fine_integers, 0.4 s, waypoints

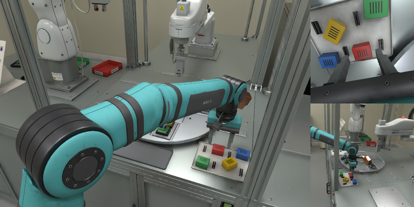R 602 -547 58, 0 0 -100, 34 94 0, 58. Base. Camera -47 -308 647, 84 0 -54, 0 -100 0
60206,-54727,5799,-5357,-30948,-56,5779,0,0,0

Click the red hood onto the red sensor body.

60239,-54671,2888,-5366,-30957,-46,5779,-2,-2,2
